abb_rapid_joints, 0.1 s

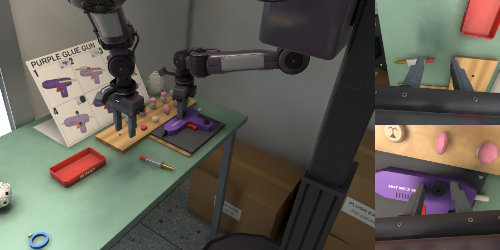R joints 5 -8 -23 75 38 -80 150, 441 -72 52, 0 0 -100, 28 -96 0, 42. L joints 85 46 -124 98 -54 -8 50, 427 244 144, 0 0 -100, 100 0 0, 42. Torso joints 927. Base. Camera -154 832 705, 44 -71 -55, -82 -56 6
T_ROB_R: MoveAbsJ [4.6,-8.4,-23.0,74.5,37.8,-79.9,150.2], vmax, fine, tool0;
T_ROB_R: g_MoveTo 41.7;
T_ROB_L: MoveAbsJ [85.3,46.2,-123.5,98.3,-53.6,-8.2,50.4], vmax, fine, tool0;
T_ROB_L: g_MoveTo 42.4;
Set_torso [926.5];
Set_base [0.0,0.0,0.0];

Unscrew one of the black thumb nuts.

T_ROB_R: MoveAbsJ [4.7,-8.4,-23.1,74.5,38.1,-80.0,150.4], vmax, fine, tool0;
T_ROB_R: g_MoveTo 11.7;
Set_base [0.1,-0.1,0.0];
